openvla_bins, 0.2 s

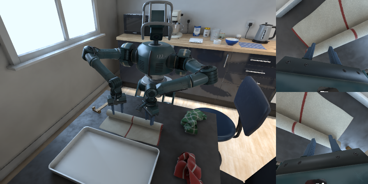R -129 125 981, 0 84 54, -95 16 -26, 44. L 68 169 912, -1 85 53, -47 -47 75, 44. Base. Camera 705, 0 -84 -54

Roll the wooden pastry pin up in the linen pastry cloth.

135 121 144 128 128 128 129 135 121 144 128 128 128 129 128 128 128
